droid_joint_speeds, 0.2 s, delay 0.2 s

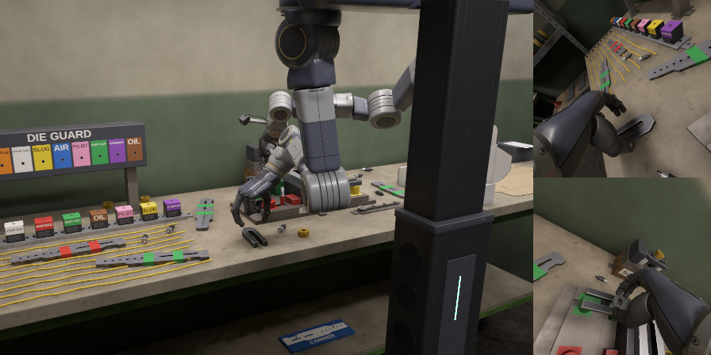R joints -6 53 -68 62 11 -81 79, 562 54 130, 0 -1 -100, 97 -25 0, 22, tips 15 29 124, 24 66 125, 6 67 125, -10 43 56, -22 42 51. L joints 25 -9 -44 101 -43 -102 99, 328 216 58, 0 0 -100, -9 -100 0, 52, tips 15 -13 124, 24 -80 125, 6 -80 125, -10 -40 66, -21 -39 59. Torso joints 747. Base. Camera -778 743 518, 86 -44 -27, -46 -89 1

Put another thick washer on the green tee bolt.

[0.01, -0.02, -0.01, -0.01, -0.01, 0.02, 0.00, 0.93, 0.000, 0.000, 0.000, 0.000, 0.000, 0.000, 0.000, 0.000, 0.000, 0.000, 0.000, 0.000, 0.000, 0.000, 0.000, 0.00, 0.00, 0.00, 0.00, 0.00, 0.00, 0.00, 0.45, 0.000, 0.000, 0.000, 0.000, 0.000, 0.000, 0.000, 0.000, 0.000, 0.000, 0.000, 0.000, 0.000, 0.000, 0.000, 0.000, 0.000, 0.000, 0.00]
